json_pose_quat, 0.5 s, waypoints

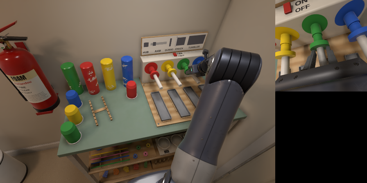R 627 -337 138, 68 0 -73, 1 -100 0, 32. Base. Head -12 44. Camera 19 135 637, 70 -15 -69, -21 -98 0
{"arm": {"position": [0.627, -0.337, 0.138], "rotation": [0.001, 0.930, 0.004, 0.368], "gripper": 0.032}, "base": [0.000, 0.000, 0.000], "head": [-0.210, 0.768]}

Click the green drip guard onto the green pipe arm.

{"arm": {"position": [0.641, -0.337, 0.139], "rotation": [0.002, 0.928, 0.005, 0.373]}}
